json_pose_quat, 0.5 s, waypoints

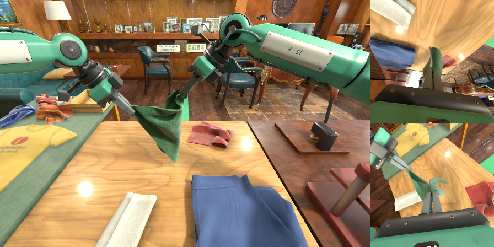R 642 1 1128, 15 61 -78, 90 -41 -14, 4. L 611 170 1079, 23 -49 -84, 96 23 13, 3. Base. Head 0 32. Camera 144 1 1323, 85 0 -53, 0 -100 0
{"right": {"position": [0.642, 0.001, 1.128], "rotation": [0.232, -0.806, -0.490, -0.237], "gripper": 0.004}, "left": {"position": [0.611, 0.170, 1.079], "rotation": [0.255, 0.608, 0.742, -0.120], "gripper": 0.003}, "base": [0.000, 0.000, 0.000], "head": [-0.001, 0.557]}

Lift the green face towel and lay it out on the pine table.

{"right": {"position": [0.636, 0.020, 1.089], "rotation": [0.313, -0.718, -0.536, -0.315], "gripper": 0.000}, "left": {"position": [0.612, 0.198, 1.131], "rotation": [0.144, 0.667, 0.728, -0.065], "gripper": 0.000}}
